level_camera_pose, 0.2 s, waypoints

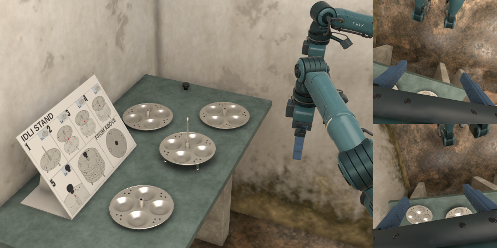R 403 757 1440, 0 100 0, -29 0 -96, 110. L 296 762 1087, 0 100 0, -29 0 -96, 110. Base. Camera 1090, 0 55 84, 100 0 0
R601689610500600500471500404110 L574690522500600500471500404110 B500500500

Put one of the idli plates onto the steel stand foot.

R601690610500600500471500404110 L574691522500600500471500404110 B515487501
